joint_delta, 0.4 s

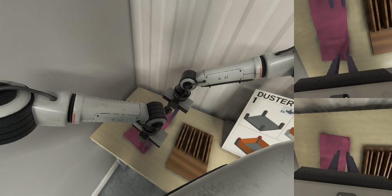R joints 97 58 -124 106 -94 52 108, 452 -281 46, 12 13 -98, -86 -49 -17, 26. L joints 90 -15 -115 84 -97 70 41, 368 -114 45, 16 5 -99, -85 -49 -17, 26. Torso joints 359. Base. Head -22 46. Camera 145 -30 580, 64 -26 -72, -38 -93 0

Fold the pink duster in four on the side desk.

R545509523514549578485500 L538508545528535534505500 B500500500 E499500
